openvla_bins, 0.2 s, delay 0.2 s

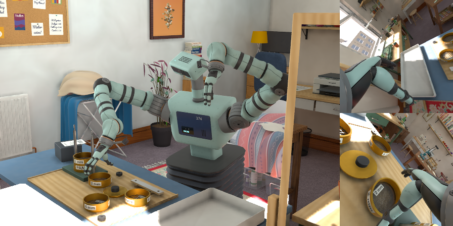R -301 253 1767, 0 97 24, -61 19 -77, 81, tips 13 -31 89, 18 110 90, 3 110 91. L 152 -50 1569, 0 97 24, 28 -23 93, 81, tips 13 10 103, 18 -89 104, 3 -90 105. Base. Camera 1557, 1 -97 -24

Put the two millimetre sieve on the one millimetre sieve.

128 140 131 128 128 128 255 128 129 129 128 125 130 128 126 129 128 128 128 128 128 128 255 128 128 128 128 128 128 128 128 128 128 128 128
